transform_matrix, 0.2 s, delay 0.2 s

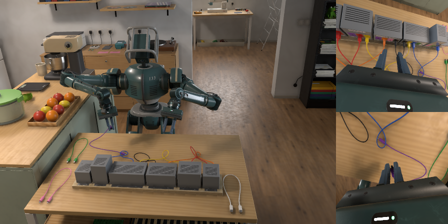R 428 -153 148, 10 14 -99, 37 -93 -9, 11. L 572 196 215, 61 -21 -76, -17 -98 13, 28. Base. Camera 1986 354 1020, -89 -10 -44, -9 100 -4
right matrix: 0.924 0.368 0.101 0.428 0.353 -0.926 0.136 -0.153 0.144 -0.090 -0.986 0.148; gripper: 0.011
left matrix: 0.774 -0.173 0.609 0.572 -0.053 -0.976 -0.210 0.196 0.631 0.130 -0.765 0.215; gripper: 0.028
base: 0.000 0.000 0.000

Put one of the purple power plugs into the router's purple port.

right matrix: 0.865 0.264 0.426 0.435 0.108 -0.928 0.357 -0.119 0.490 -0.263 -0.831 0.291; gripper: 0.000
left matrix: 0.626 -0.345 0.699 0.512 -0.042 -0.910 -0.411 0.196 0.779 0.228 -0.585 0.309
